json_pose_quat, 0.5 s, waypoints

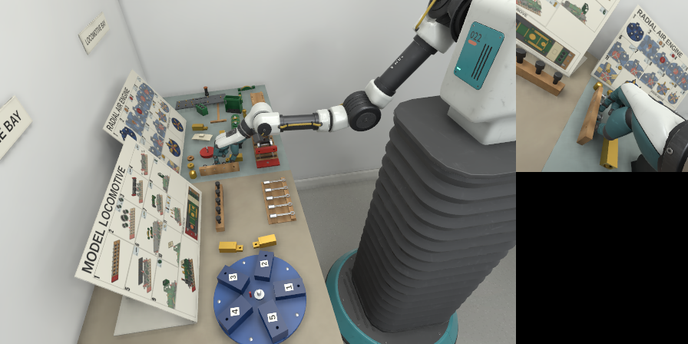R 634 -284 879, 26 5 -96, 96 -2 26, 11, tips 15 28 124, 15 65 126, 7 43 74, -10 40 66, -21 39 60. Base. Camera 558 527 1553, -4 -74 -67, -99 12 -8
{"arm": {"position": [0.634, -0.284, 0.879], "rotation": [0.076, 0.706, 0.695, 0.112], "gripper": 0.011, "thumb": [0.015, 0.028, 0.124], "index": [0.015, 0.065, 0.126], "middle": [0.007, 0.043, 0.074], "ring": [-0.010, 0.040, 0.066], "little": [-0.021, 0.039, 0.060]}, "base": [0.000, 0.000, 0.000]}

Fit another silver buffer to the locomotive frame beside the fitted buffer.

{"arm": {"position": [0.633, -0.284, 0.879], "rotation": [0.076, 0.706, 0.695, 0.111], "gripper": 0.000, "thumb": [0.015, 0.036, 0.124], "index": [0.016, 0.055, 0.126], "ring": [-0.010, 0.041, 0.066]}, "base": [0.000, -0.001, 0.000]}
